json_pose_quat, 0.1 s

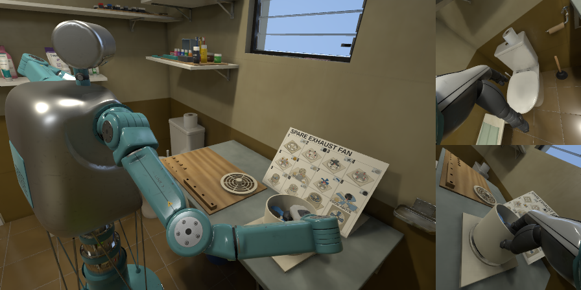R 350 -619 110, 25 15 -96, 80 52 29, 0, tips 17 41 124, 22 54 125, 4 53 125. L 365 446 157, 0 0 -100, -91 -42 0, 96, tips 15 12 123, 21 -106 124, 4 -106 125. Base. Camera -194 -767 627, 69 59 -42, 66 -75 4
{"right": {"position": [0.350, -0.619, 0.110], "rotation": [0.076, 0.475, 0.868, 0.126], "gripper": 0.000, "thumb": [0.017, 0.041, 0.124], "index": [0.022, 0.054, 0.125], "middle": [0.004, 0.053, 0.125]}, "left": {"position": [0.365, 0.446, 0.157], "rotation": [0.001, 0.844, -0.537, 0.001], "gripper": 0.096, "thumb": [0.015, 0.012, 0.123], "index": [0.021, -0.106, 0.124], "middle": [0.004, -0.106, 0.125]}, "base": [0.000, 0.000, 0.000]}

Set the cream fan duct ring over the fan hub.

{"right": {"position": [0.351, -0.618, 0.107], "rotation": [0.071, 0.465, 0.873, 0.128], "thumb": [0.021, 0.076, 0.105], "index": [0.019, 0.029, 0.111], "middle": [0.005, 0.036, 0.115]}, "left": {"position": [0.366, 0.446, 0.157]}}
